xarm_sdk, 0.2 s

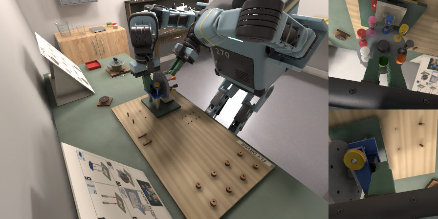R 587 -37 135, 1 0 -100, 100 1 1, 0. L 457 -38 167, 71 0 -71, 0 100 0, 14. Base. Camera 856 522 522, -41 -65 -64, -83 55 -3
right.set_servo_cartesian([586.9, -37.5, 134.8, 179.7, -0.1, 90.6])
right.set_gripper_position(0)
left.set_servo_cartesian([456.9, -38.4, 167.1, -179.9, 45.0, 180.0])
left.set_gripper_position(112)
base.move(0.0, 0.0, 0.0)

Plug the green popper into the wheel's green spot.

right.set_servo_cartesian([586.4, -37.5, 135.0, 179.8, -0.1, 90.6])
left.set_servo_cartesian([464.0, -38.5, 167.1, -179.9, 45.1, 179.9])
left.set_gripper_position(4)
base.move(0.2, -0.1, 0.0)
